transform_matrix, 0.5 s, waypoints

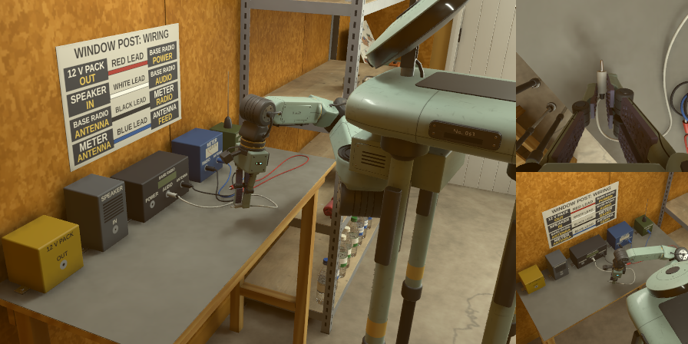R 517 76 921, 8 9 -99, 90 -44 3, 11. Base. Camera -191 1105 1531, 50 -77 -39, -83 -55 3
matrix: 0.437 0.896 0.077 0.517 0.892 -0.443 0.092 0.076 0.117 0.029 -0.993 0.921; gripper: 0.011
base: 0.000 0.000 0.000

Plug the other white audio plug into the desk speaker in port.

matrix: 0.622 0.666 0.412 0.552 0.624 -0.739 0.253 0.181 0.473 0.100 -0.875 0.960; gripper: 0.000
